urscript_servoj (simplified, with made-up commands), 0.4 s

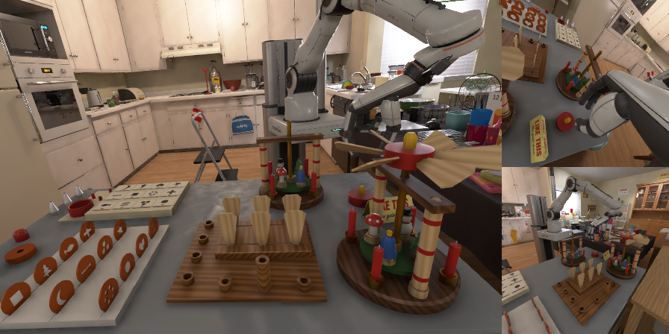R joints -5 40 80 -61 113 111, 604 -55 154, -2 -3 -100, -73 -68 4, 35, tips 22 37 177, 34 93 178, 8 93 178, -14 57 94, -30 55 84. Torso joints 540. Base. Camera 1154 -481 371, -92 19 -35, 23 97 -8
servoj([-0.0941, 0.6913, 1.3922, -1.0565, 1.9798, 1.9340])
rq_move(190)
set_thumb([0.022, 0.037, 0.177])
set_index([0.034, 0.093, 0.178])
set_middle([0.008, 0.093, 0.178])
set_ring([-0.014, 0.057, 0.094])
set_little([-0.030, 0.055, 0.084])
set_torso([0.540])
set_base([0.000, 0.000, 0.0000])

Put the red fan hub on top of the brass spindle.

servoj([-0.0991, 0.7100, 1.4453, -1.0068, 1.8399, 1.9741])
rq_move(197)
set_thumb([0.022, 0.039, 0.177])
set_middle([0.009, 0.093, 0.178])
set_little([-0.030, 0.056, 0.085])
